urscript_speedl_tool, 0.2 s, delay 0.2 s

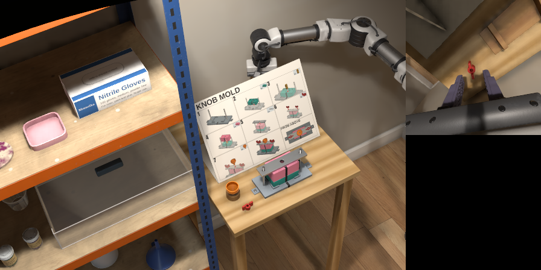R 83 1546 1607, 1 100 -1, -100 1 1, 38. Base. Camera 1611, -7 75 66, 100 9 0

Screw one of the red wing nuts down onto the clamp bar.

speedl(in_tool([-0.012, -0.014, 0.067, -0.04, 0.00, 0.00]), a=5)
rq_move(168)
set_base([0.000, 0.000, 0.00])
